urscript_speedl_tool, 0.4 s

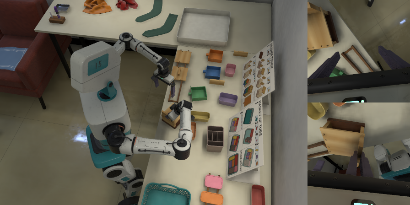R -14 1567 1005, -38 86 33, -65 0 -76, 10. L -31 1562 1207, 0 100 0, -75 0 66, 128. Base. Camera 2470, -6 81 58, 100 7 0

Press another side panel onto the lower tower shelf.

speedl(in_tool([-0.001, 0.000, -0.001, 0.00, 0.01, 0.00]), a=5) # right
rq_move(208) # right
speedl(in_tool([0.000, 0.000, 0.000, 0.00, 0.00, 0.00]), a=5) # left
rq_move(0) # left
set_base([0.000, 0.000, 0.000])
